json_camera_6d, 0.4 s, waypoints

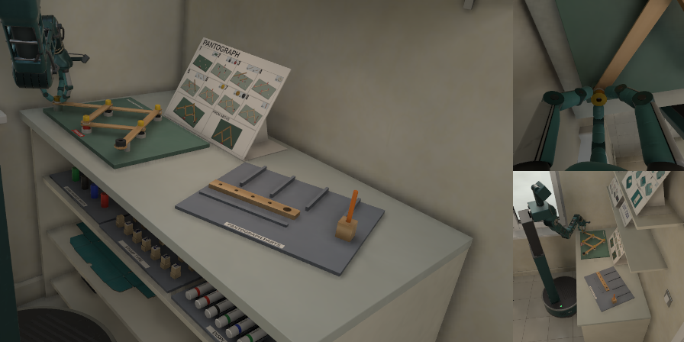R -640 -241 1612, -12 90 43, 2 44 -90, 24, tips 0 -19 152, 18 10 152, -18 11 153. Base. Camera 1393, 12 -90 -43
{"arm": {"position": [-0.640, -0.241, 1.612], "rotation": [0.993, 0.093, 0.072, 0.024, 0.436, -0.900], "gripper": 0.024, "thumb": [0.000, -0.019, 0.152], "index": [0.018, 0.010, 0.152], "middle": [-0.018, 0.011, 0.153]}, "base": [0.000, 0.000, 0.000]}

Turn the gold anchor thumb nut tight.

{"arm": {"position": [-0.640, -0.240, 1.612], "rotation": [0.901, 0.279, -0.332, -0.417, 0.348, -0.840], "gripper": 0.007, "thumb": [0.000, -0.011, 0.149], "index": [0.009, 0.005, 0.148], "middle": [-0.009, 0.005, 0.148]}, "base": [0.000, 0.000, 0.000]}
